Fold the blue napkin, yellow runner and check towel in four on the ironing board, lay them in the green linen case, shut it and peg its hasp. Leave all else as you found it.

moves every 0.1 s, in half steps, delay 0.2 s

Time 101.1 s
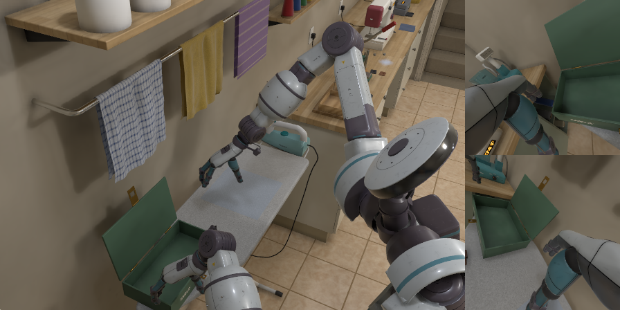C536 R495781600499600501401500483119t521486652i530630654m506630655e597643616 L465795476500600500599500517119t521513652i530370654m506370654e533774377

hold
R500490500e521512521 L500488500e509516513
R498470499499500502500e553528552 L498466499499500502500e526534537
R500450500499500504500e569532569 L499444502499500504500e540534556
R501442502e565528568 L501438504499500504500e548524564
R503450503e553530562 L503450503e551518565
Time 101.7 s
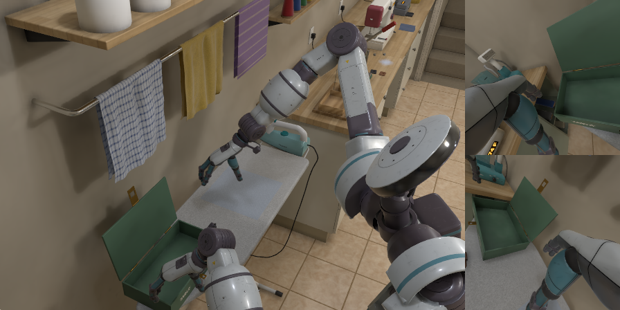C536 R495777599498600500401499483119t521486652i530630654m506630655e602646620 L464790476499600501599501517119t521513652i530370654m506370654e535777381

R500468500e537538557 L502474501e556518563
R497490497501498496500e521544548 L501502498499500498500e554532562
R496508499e506536529 L501520498499500496500e541542552
Re497518510 L502524501e521534529
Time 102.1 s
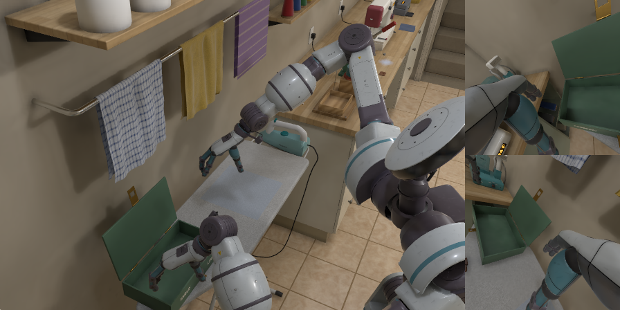C536 R496767600498600500401498484119t521486652i530630654m506630655e614652633 L465779477498600501599502517119t521514652i530370654m506370654e545780394

hold
hold
hold
B499499498
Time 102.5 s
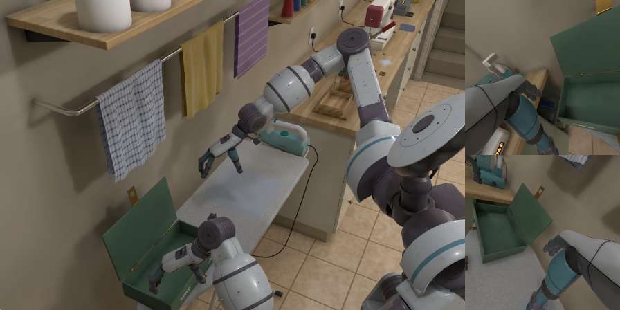C536 R495769600499600500401499483119t521486652i530630654m506630655e614657637 L465782477500600501599500517119t521514652i530370654m506370654e551786400

B497496489
B493492477
B489487463
R507500506 B485482452
